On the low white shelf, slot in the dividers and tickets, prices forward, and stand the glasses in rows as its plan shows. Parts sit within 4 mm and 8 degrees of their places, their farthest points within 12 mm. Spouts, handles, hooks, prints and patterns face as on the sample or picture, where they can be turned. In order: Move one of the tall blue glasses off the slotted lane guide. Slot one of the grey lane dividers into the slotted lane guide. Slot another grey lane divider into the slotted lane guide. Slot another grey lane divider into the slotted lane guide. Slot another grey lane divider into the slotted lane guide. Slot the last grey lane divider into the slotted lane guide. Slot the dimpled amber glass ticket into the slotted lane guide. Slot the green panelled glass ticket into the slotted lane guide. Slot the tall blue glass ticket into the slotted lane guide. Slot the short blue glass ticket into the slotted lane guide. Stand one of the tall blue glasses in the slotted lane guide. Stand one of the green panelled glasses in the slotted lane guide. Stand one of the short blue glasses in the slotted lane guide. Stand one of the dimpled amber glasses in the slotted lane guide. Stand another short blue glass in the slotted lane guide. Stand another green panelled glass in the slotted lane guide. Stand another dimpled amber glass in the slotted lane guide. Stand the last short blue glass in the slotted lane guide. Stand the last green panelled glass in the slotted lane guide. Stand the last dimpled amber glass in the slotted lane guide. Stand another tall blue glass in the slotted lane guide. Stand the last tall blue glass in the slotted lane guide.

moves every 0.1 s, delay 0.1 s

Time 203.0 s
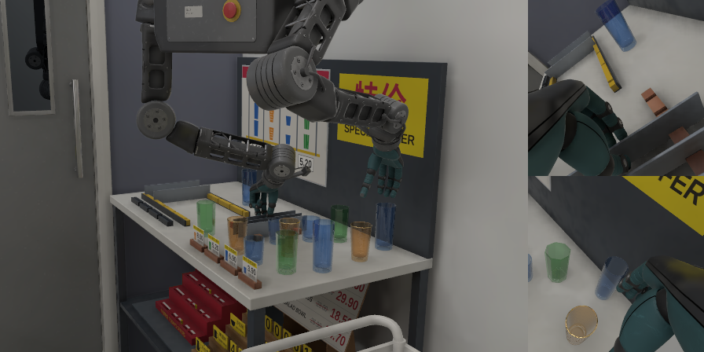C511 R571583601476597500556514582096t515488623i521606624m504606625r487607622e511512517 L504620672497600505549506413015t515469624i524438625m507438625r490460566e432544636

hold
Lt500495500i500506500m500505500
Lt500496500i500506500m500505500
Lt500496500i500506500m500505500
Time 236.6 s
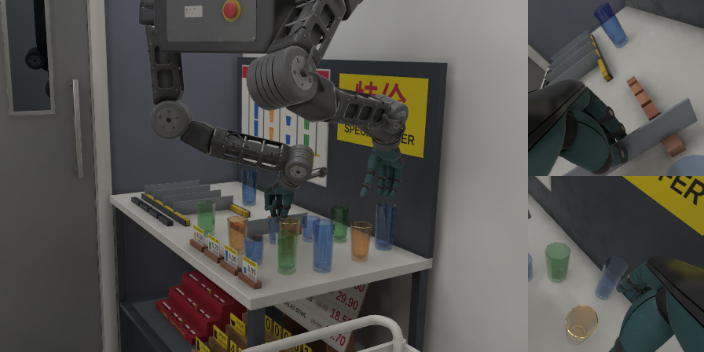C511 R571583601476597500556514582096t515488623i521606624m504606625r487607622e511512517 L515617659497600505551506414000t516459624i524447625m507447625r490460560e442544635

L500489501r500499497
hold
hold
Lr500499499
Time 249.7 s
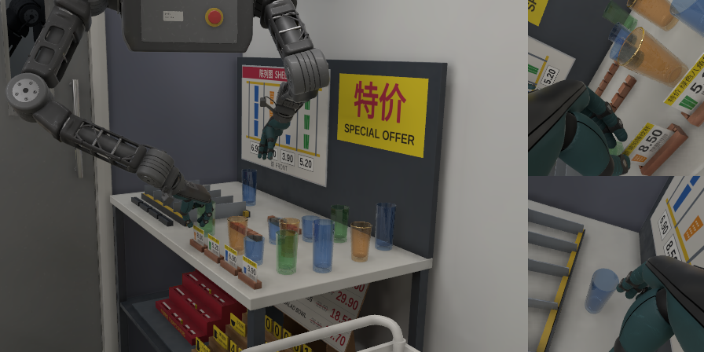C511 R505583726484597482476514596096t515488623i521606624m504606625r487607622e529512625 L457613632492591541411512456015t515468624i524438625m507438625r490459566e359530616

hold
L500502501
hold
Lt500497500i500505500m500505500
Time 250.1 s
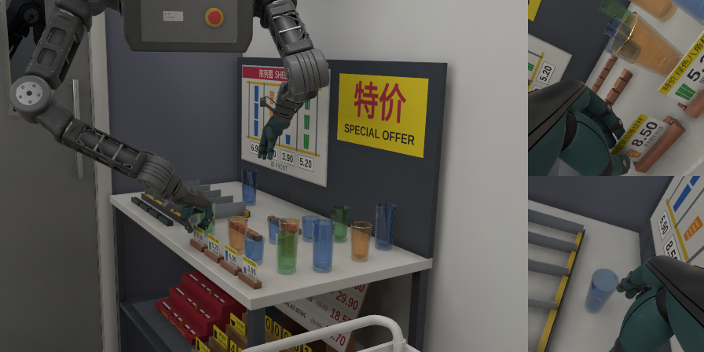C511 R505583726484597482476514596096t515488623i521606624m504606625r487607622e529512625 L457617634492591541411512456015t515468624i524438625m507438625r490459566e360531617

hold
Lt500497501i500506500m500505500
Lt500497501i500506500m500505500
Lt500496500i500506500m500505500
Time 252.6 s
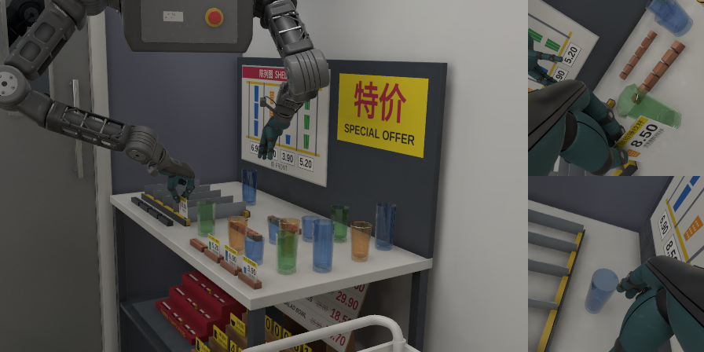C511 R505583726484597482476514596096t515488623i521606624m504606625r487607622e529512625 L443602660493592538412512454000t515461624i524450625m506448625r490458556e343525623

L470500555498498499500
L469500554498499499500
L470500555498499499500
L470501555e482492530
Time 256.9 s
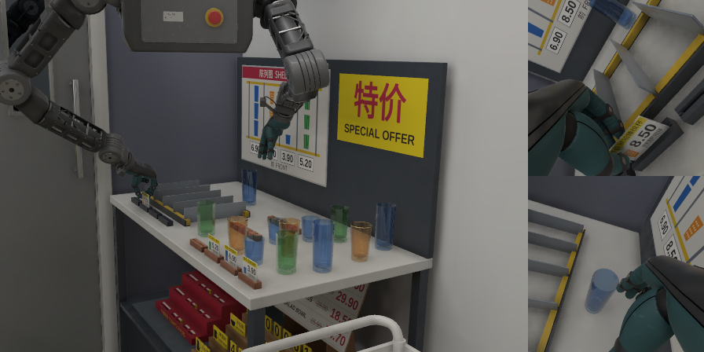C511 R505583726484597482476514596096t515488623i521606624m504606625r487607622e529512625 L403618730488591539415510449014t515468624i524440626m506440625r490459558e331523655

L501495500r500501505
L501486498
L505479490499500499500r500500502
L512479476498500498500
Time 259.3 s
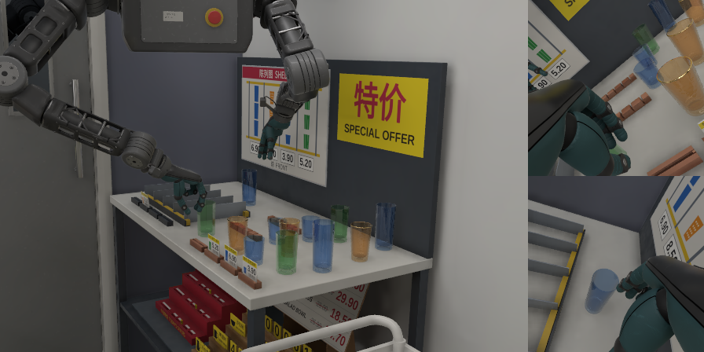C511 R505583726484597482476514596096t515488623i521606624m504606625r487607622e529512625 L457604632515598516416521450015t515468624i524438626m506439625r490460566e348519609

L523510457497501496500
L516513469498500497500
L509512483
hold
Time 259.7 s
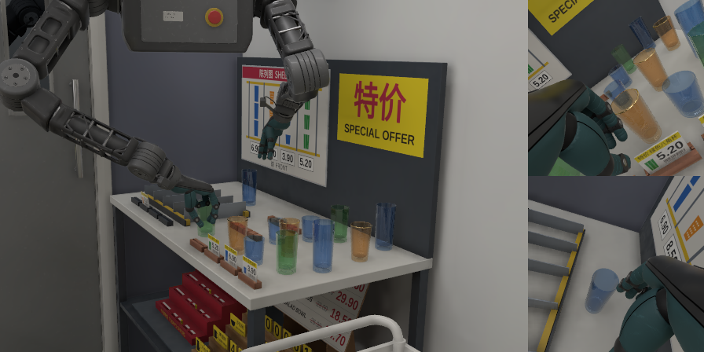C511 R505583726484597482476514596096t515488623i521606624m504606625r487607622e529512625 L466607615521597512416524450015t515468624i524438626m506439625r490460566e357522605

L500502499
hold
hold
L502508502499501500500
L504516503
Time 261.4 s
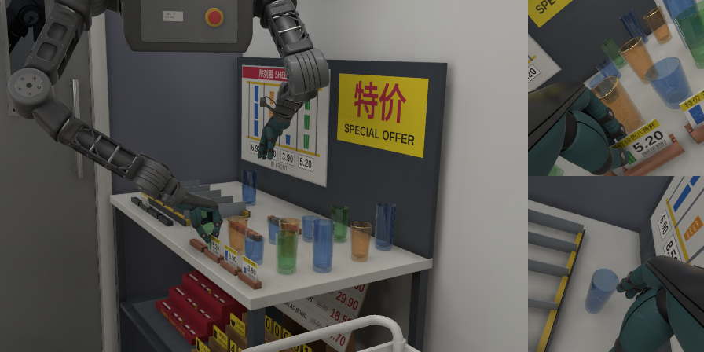C511 R505583726484597482476514596096t515488623i521606624m504606625r487607622e529512625 L469617614521597511416524451000t515462625i524447626m506446626r490460566e362527609

Lt500493497i499504498m500502498r500500499
Lt501489495i498505497m500503497r500500497
Lt501488496m500504498
L500499500i498506498r500500497
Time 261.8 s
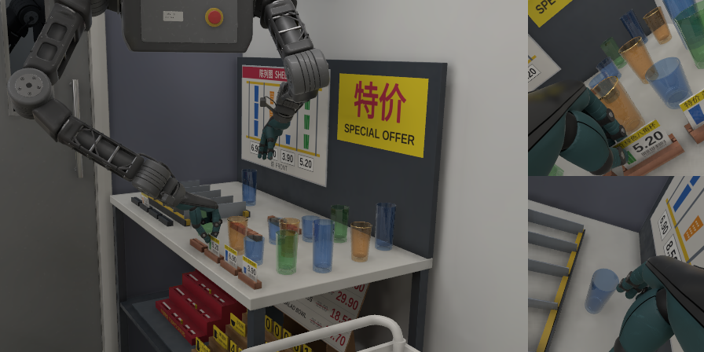C511 R505583726484597482476514596096t515488623i521606624m504606625r487607622e529512625 L469617614521597511416524451000t515461624i524448626m506447625r490460565e362527609

L500494500t501490497i499506498r500500497
L500488500m499505498
L500485500r500500497
L500486500
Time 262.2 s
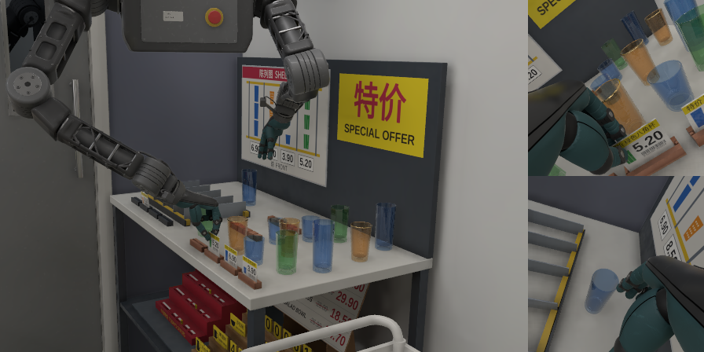C511 R505583726484597482476514596096t515488623i521606624m504606625r487607622e529512625 L469615614521597511416524451000t515460624i524448626m507447625r490460561e361526608

L500491500r500499497
hold
hold
Lr500499499
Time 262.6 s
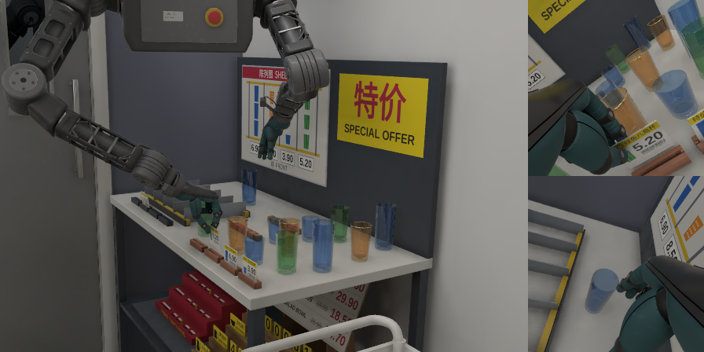C511 R505583726484597482476514596096t515488623i521606624m504606625r487607622e529512625 L469611614521597511416524451000t515460624i524448626m506447625r490458557e360524606

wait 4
L500500499
hold
hold
hold
L497494506
L493487514499500500500
L484485528498500501500
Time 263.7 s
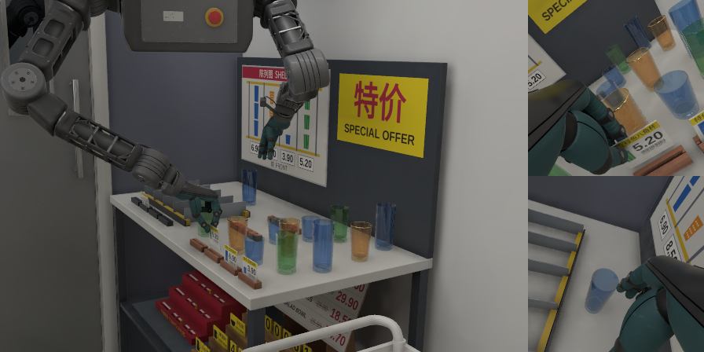C511 R505583726484597482476514596096t515488623i521606624m504606625r487607622e529512625 L468609615521597511416524451000t515460624i524448626m506447625r490458556e359524606

L478488540498500501500
L474491548498499501500e473497516
L473494551498499501500e472501525
L473496551497500501500e472503531
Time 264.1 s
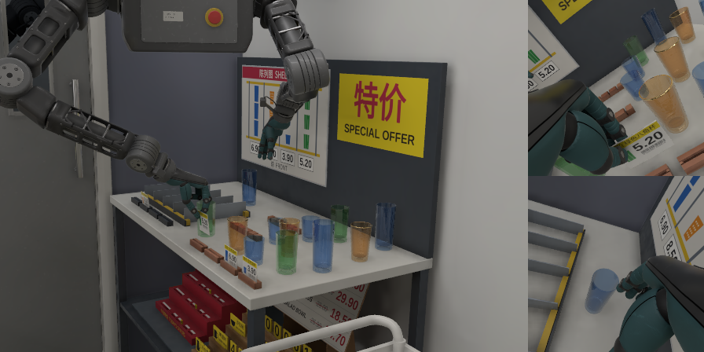C511 R505583726484597482476514596096t515488623i521606624m504606625r487607622e529512625 L459605631520598508416521450000t515460624i524448626m506447625r490458556e351521608

L473497550497500501500e473503535
L473498550497499501500e474502538
L473499550497499501500e476500539
L473500550497499501500e477498540
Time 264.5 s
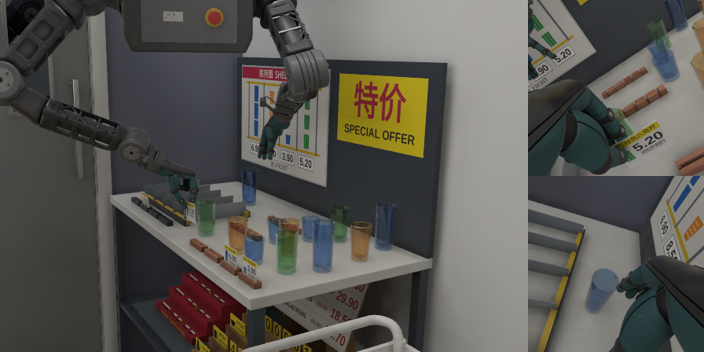C511 R505583726484597482476514596096t515488623i521606624m504606625r487607622e529512625 L448604651518598504416518449000t515460624i524448626m506447625r490458556e339522622

L473500550497499501500
L473501550497499501500
L473502550497500501500
L473503549497500501500
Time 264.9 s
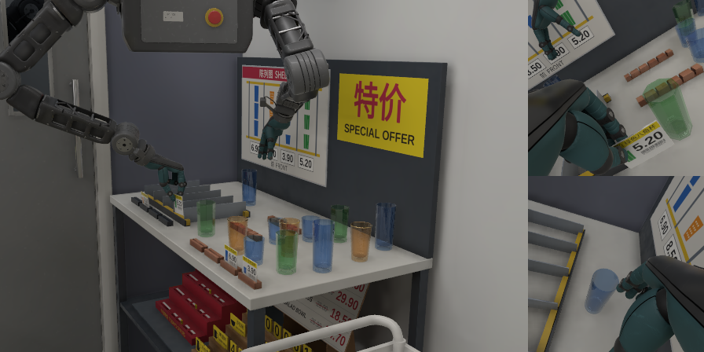C511 R505583726484597482476514596096t515488623i521606624m504606625r487607622e529512625 L437604670517599500416514447000t515460624i524448626m506447625r490458556e331520638

L473505549497500501500
L476509545
L480512538498499501500
L488515523
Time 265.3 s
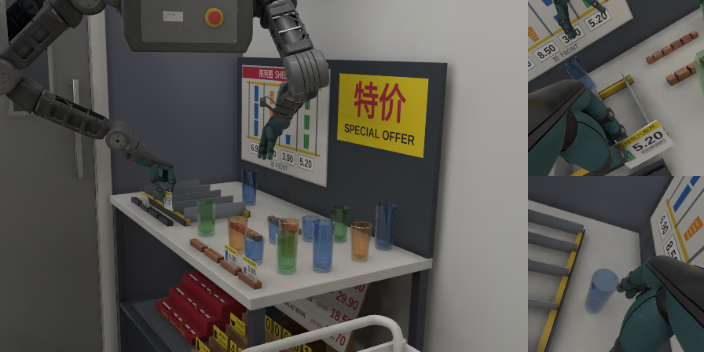C511 R505583726484597482476514596096t515488623i521606624m504606625r487607622e529512625 L427607689516599497416512447000t515460624i524448626m506447625r490458556e325516653

L494515511t502489496r500499499
L498511502
hold
L500501500
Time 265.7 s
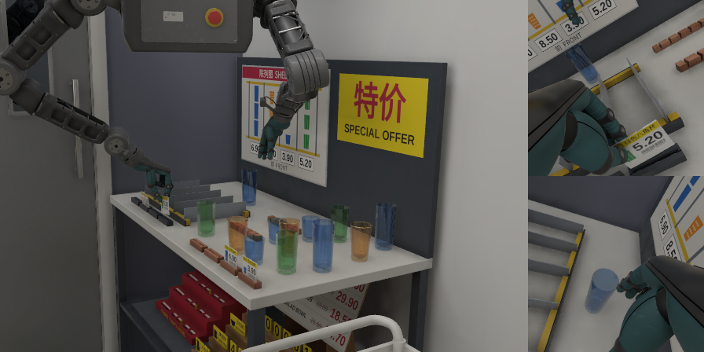C511 R505583726484597482476514596096t515488623i521606624m504606625r487607622e529512625 L424612693515599496417511446000t515460624i524448626m506447625r490457556e325517658

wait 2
L500503500500500499500
L499506499501499498500
L499508499
L499507499
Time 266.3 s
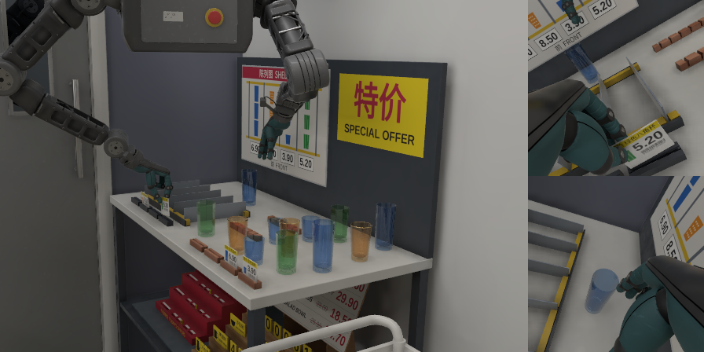C511 R505583726484597482476514596096t515488623i521606624m504606625r487607622e529512625 L424613694517599497417512446000t515460624i524448626m506447625r490457556e326517658

L500506502
L500506501501500501500
L501506498503500502500
L502505497506500503500
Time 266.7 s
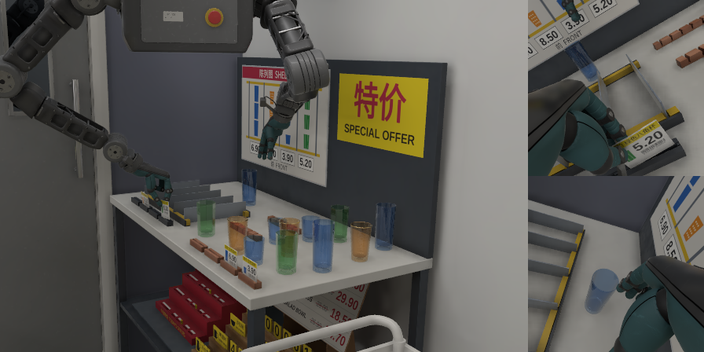C511 R505583726484597482476514596096t515488623i521606624m504606625r487607622e529512625 L424615694517599497417513445000t515460624i524448626m506447625r490457556e327519657

L503504496507500504500
L503503495507500504500
L502502497505500503500
hold
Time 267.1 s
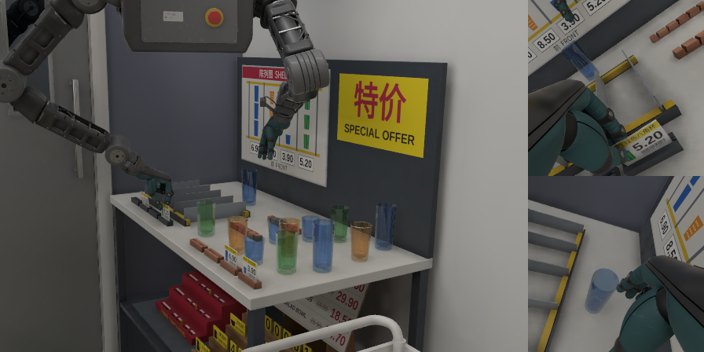C511 R505583726484597482476514596096t515488623i521606624m504606625r487607622e529512625 L425617692512599506417513447000t515460624i524448626m506447625r490457556e330522649

hold
hold
Lt501495498i499503499m500503498
Lt499500500i500501500m500501500
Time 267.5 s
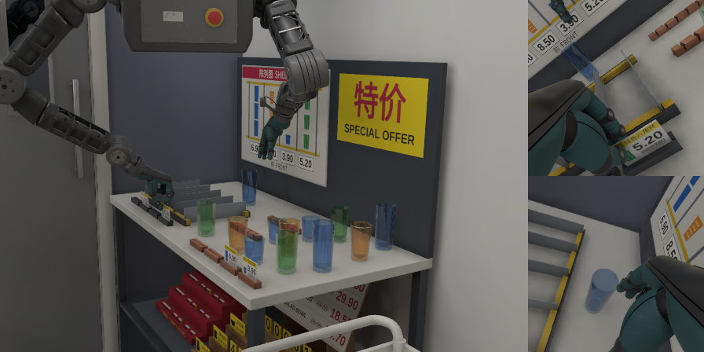C511 R505583726484597482476514596096t515488623i521606624m504606625r487607622e529512625 L425617692511599508416513447000t515460624i524448626m506447625r490457556e331522647

Lt500502500i500498500m500498500
Lt500504500i500495500m500495500
Lt500507500i501488501m500492500r500501502
Li500492500r500501505
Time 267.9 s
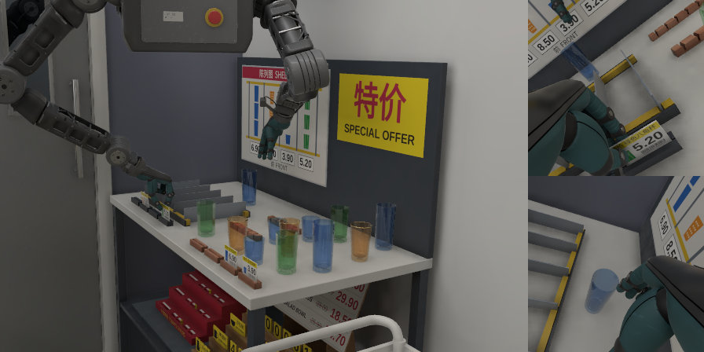C511 R505583726484597482476514596096t515488623i521606624m504606625r487607622e529512625 L425617692511599508416513447002t515463624i524446626m506445625r490457556e331522647

Lt500503500r500501506
Li499500499r500501505
L500494499r500501505
L501483498r500502504e492492504
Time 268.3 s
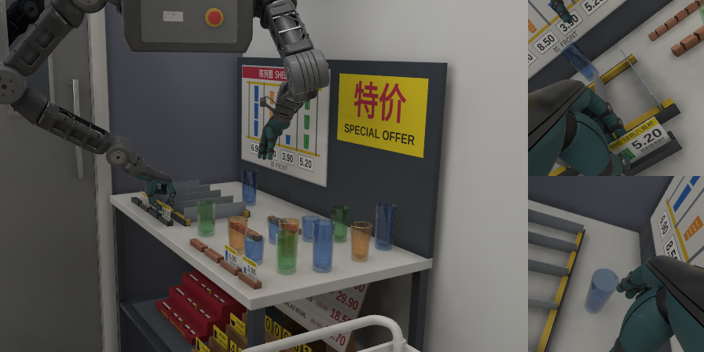C511 R505583726484597482476514596096t515488623i521606624m504606625r487607622e529512625 L425617692511599508416513447014t515468624i524438626m506439625r490458562e331522647

L504475491r500501503
L510473482502500501500
L518477466503501502500
L525481455504501503500
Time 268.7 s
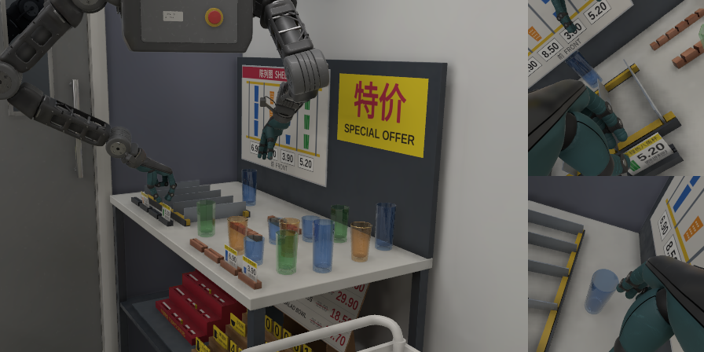C511 R505583726484597482476514596096t515488623i521606624m504606625r487607622e529512625 L427609689510599508416513447014t515468624i524439625m506439625r490460566e328519646

L528487450505500503500
L529491448505500503500
L529495447505501503500e522504461
L529497447505501503500e523503464
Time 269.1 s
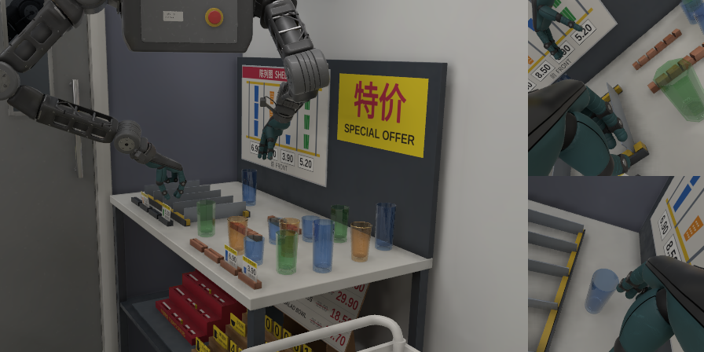C511 R505583726484597482476514596096t515488623i521606624m504606625r487607622e529512625 L437603670506599514415513448014t515468624i524439625m506439625r490460566e334521630

L529498447506501503500e526502465
L530499446506500503500e527501466
L529499447505500503500
L530500447505501503500
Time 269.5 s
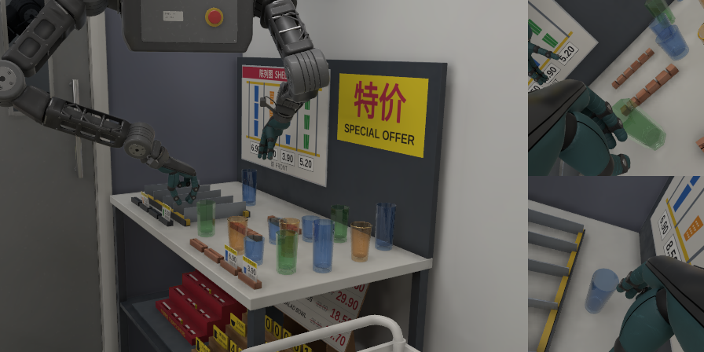C511 R505583726484597482476514596096t515488623i521606624m504606625r487607622e529512625 L449602649502598522414513450014t515468624i524439625m506439625r490460566e344521616

L529500447505501503500
L529500446505501503500
L529500447505501503500
L529501447505501503500
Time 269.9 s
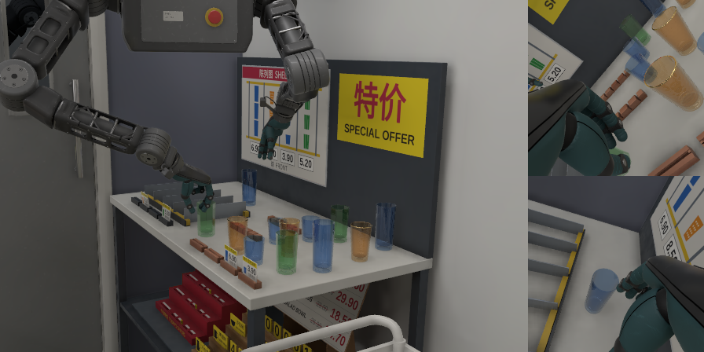C511 R505583726484597482476514596096t515488623i521606624m504606625r487607622e529512625 L460602628498596528413513452014t515468624i524439625m506439625r490460566e356522606

L529502447505501503500
L529503447505500503500
L528506448505500503500
L528510449504501503500
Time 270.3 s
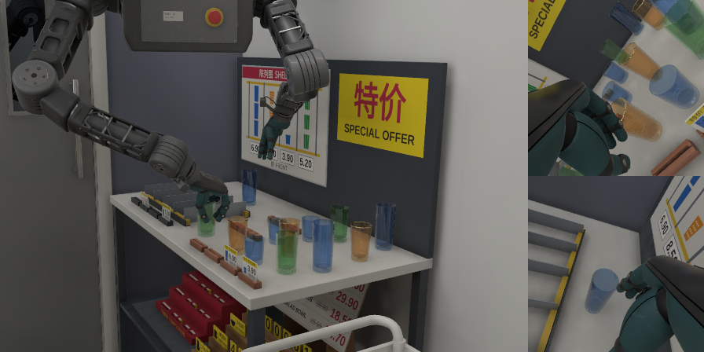C511 R505583726484597482476514596096t515488623i521606624m504606625r487607622e529512625 L472603608495593536412513454014t515468624i524439625m506439625r490460566e372522600

L523514458503501502500
L515517472502501502500
L507515485
L502509494500500501500
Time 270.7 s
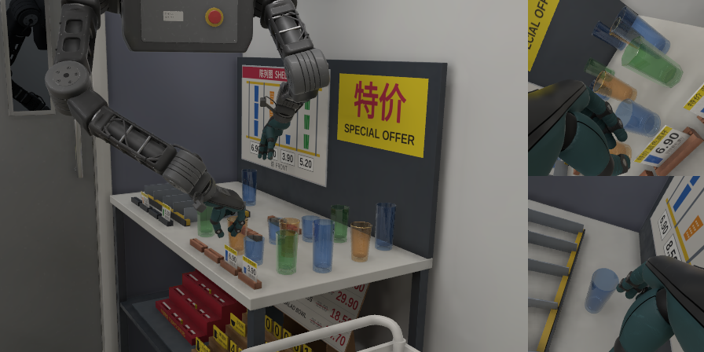C511 R505583726484597482476514596096t515488623i521606624m504606625r487607622e529512625 L481607591492591541412513455014t515468624i524439625m506439625r490460566e391523598

L500503498
hold
hold
hold
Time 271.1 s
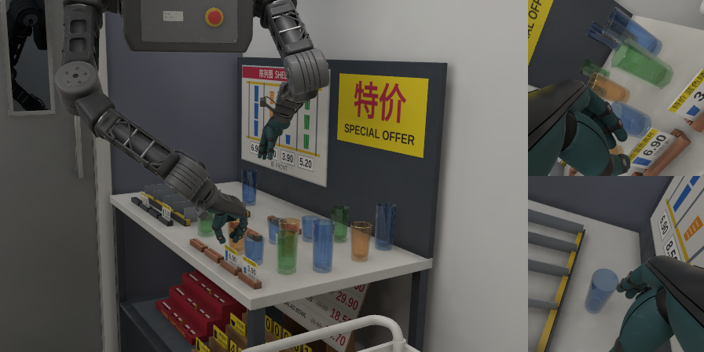C511 R505583726484597482476514596096t515488623i521606624m504606625r487607622e529512625 L482609590492591541412512455014t515468624i524439625m506439625r490460566e395523599

hold
L499508504
L498515508
L498519510
L499517508
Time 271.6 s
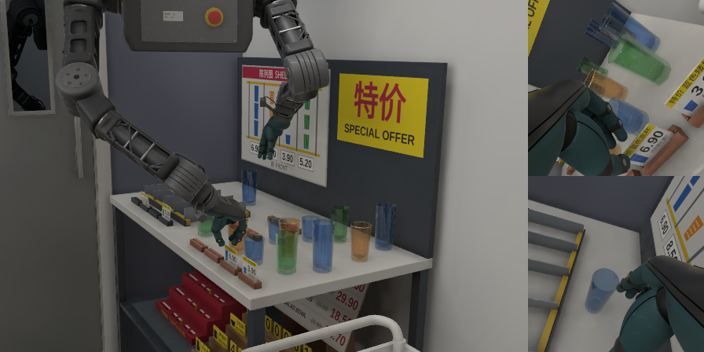C511 R505583726484597482476514596096t515488623i521606624m504606625r487607622e529512625 L481612591491591541412512455014t515468624i524439625m506439625r490460566e395524600

L500511505
hold
L500500500
Lt500496500i500505500m500505500
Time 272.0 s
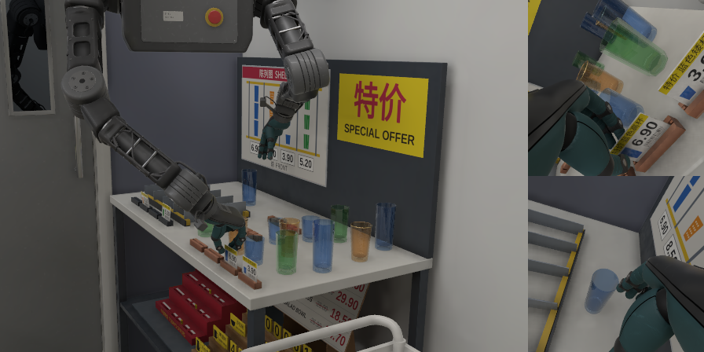C511 R505583726484597482476514596096t515488623i521606624m504606625r487607622e529512625 L481617594491591541412512455014t515468624i524439625m506439625r490460566e397525602

hold
Lt500496500i500505500m500505500
Lt500496500i500505500m500505500
Li500505500m500505500
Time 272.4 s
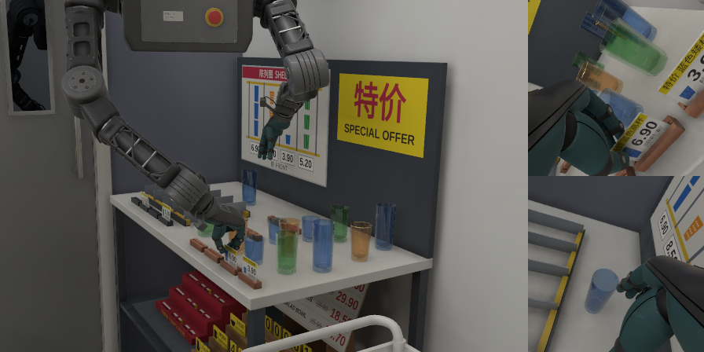C511 R505583726484597482476514596096t515488623i521606624m504606625r487607622e529512625 L481617594491591541412512455006t515464624i524443625m506443625r490460566e397525602

Lt500496500i500505500m500505500
L500499500t500498500
L500494500t500496499i499502499m500501499
L500488500t501492497i499503498m500503498r500500498
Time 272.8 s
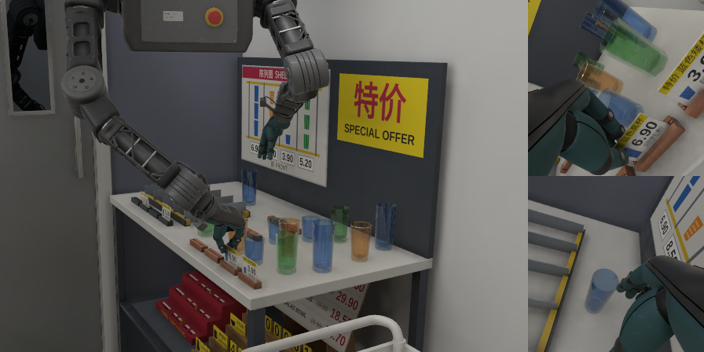C511 R505583726484597482476514596096t515488623i521606624m504606625r487607622e529512625 L481617594491591541412512455000t515462625i524448626m506448626r490460566e397525602

L500485500t501488496i498504498m499504497r500500497
L499486500t501490496
L500491501t501490496i499506498m499506497r500500497
Lr500500497
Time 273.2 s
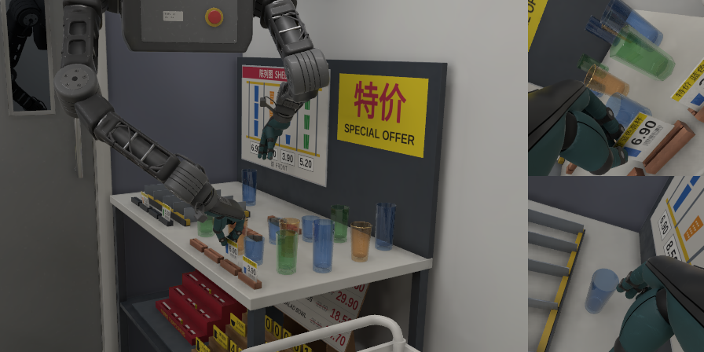C511 R505583726484597482476514596096t515488623i521606624m504606625r487607622e529512625 L481612594491591541412512455000t515460624i523447625m506448625r490460563e393524600

Lt501490497
Lm500505498r500500497
hold
L498496503
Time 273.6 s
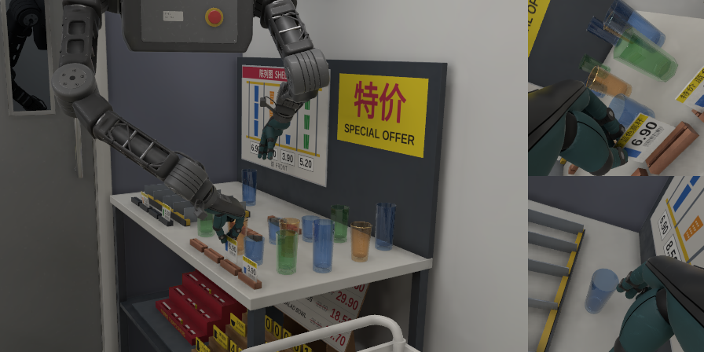C511 R505583726484597482476514596096t515488623i521606624m504606625r487607622e529512625 L481611594491591541412512455000t515461624i524448625m506448625r490460560e393524600

L495488508r500499498
L488483520
L480482535
L473486548499500499500r500499499
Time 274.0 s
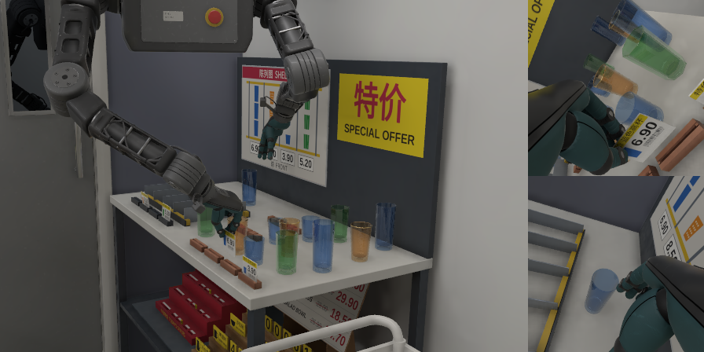C511 R505583726484597482476514596096t515488623i521606624m504606625r487607622e529512625 L479607597492591540412512455000t515461624i524448625m506448625r490459557e386523599

L470490553
L470493553
L470495553500500500500r500499499
L470496553499500500500
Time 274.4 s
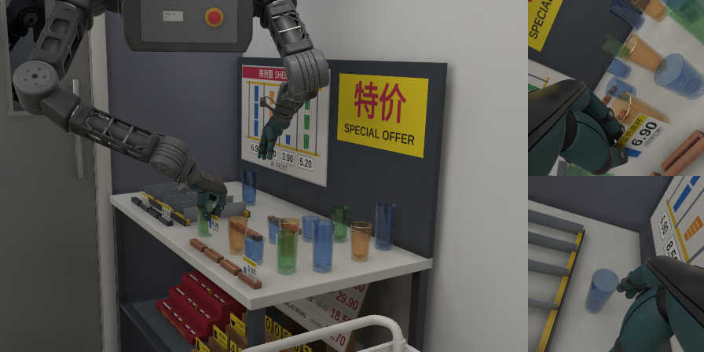C511 R505583726484597482476514596096t515488623i521606624m504606625r487607622e529512625 L468602616492592539412512455000t515461624i524448625m506448625r490458556e368523601

L470497553499500499500e466499517
L470498553499500499500e468500519
L470499554
L470498554499500500500
